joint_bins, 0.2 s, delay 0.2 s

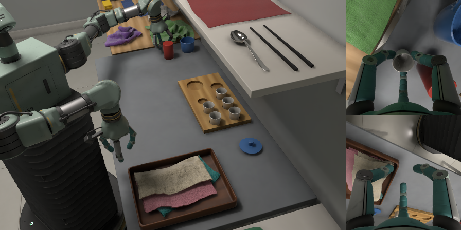R joints 105 4 -94 88 -109 105 90, 461 60 114, 0 0 -100, -76 64 0, 50, tips 0 -33 147, 29 16 146, -29 17 146. L joints 103 130 -86 79 -140 112 -57, -1 788 38, 8 15 -99, 84 52 14, 39, tips 0 27 146, 24 -14 147, -24 -14 146. Torso joints 242. Base. Camera 1114 -369 899, -52 55 -65, 76 64 -6

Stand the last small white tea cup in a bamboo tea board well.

128 128 128 128 128 128 128 91 128 128 128 128 128 128 128 128 128 122 127 134 128 130 131 127 43 128 128 128 128 128 128 128 128 128 128 128 128 128
